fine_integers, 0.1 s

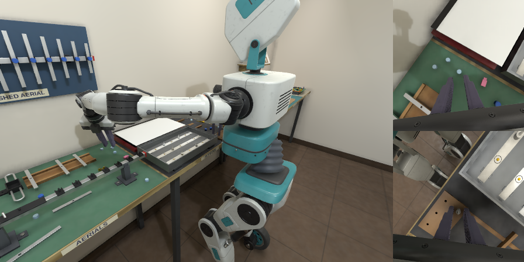R 295 -110 826, 0 0 -100, 87 49 0, 24. L 558 416 871, 24 -29 -93, -77 -64 0, 26. Base. Camera -232 754 1306, 56 -71 -42, -78 -63 3
29498,-11028,82645,-15867,-27092,16,2418,55792,41627,87125,26562,-12529,5212,2558,0,0,0

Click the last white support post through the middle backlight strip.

29489,-11038,82678,-15869,-27094,14,18,55790,41629,87124,26564,-12529,5211,2558,3,2,3
